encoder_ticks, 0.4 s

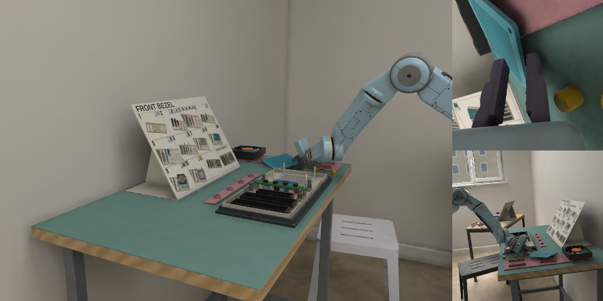R joints -6 48 -14 98 60 -32 -114, 737 -130 16, 71 -50 -49, -49 14 -86, 19. Torso joints 418. Base. Camera 363 1166 352, 45 -87 -21, -89 -46 0
1984,2598,1894,3160,2729,1682,749,19,418,0,0,2048

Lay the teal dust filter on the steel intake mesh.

1983,2613,1882,3132,2740,1704,725,13,418,0,0,2048
